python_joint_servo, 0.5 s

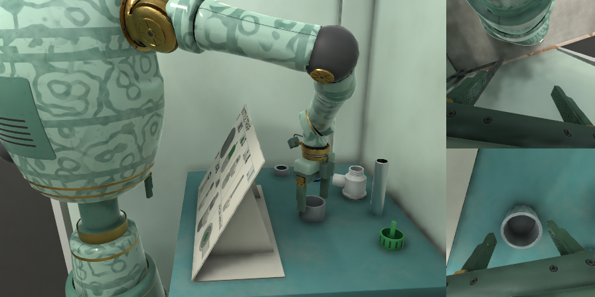R joints 29 81 -69 103 -127 60 -61, 287 -468 51, 0 0 -100, 95 -30 0, 86. L joints -18 -1 -31 112 28 -116 67, 203 77 -4, 0 -1 -100, 0 100 -1, 110. Torso joints 451. Base. Camera -561 -718 537, 80 48 -36, 50 -86 -4
right.servo_j([0.509, 1.409, -1.212, 1.789, -2.224, 1.052, -1.067])
right.gripper.move(0.086)
left.servo_j([-0.309, -0.013, -0.548, 1.950, 0.481, -2.016, 1.173])
left.gripper.move(0.110)
torso.move(0.451)
base.move(0.000, 0.000, 0.000)

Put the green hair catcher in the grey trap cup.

right.servo_j([0.503, 1.623, -1.173, 1.689, -1.870, 1.004, -1.216])
right.gripper.move(0.045)
base.move(0.000, 0.000, 0.001)
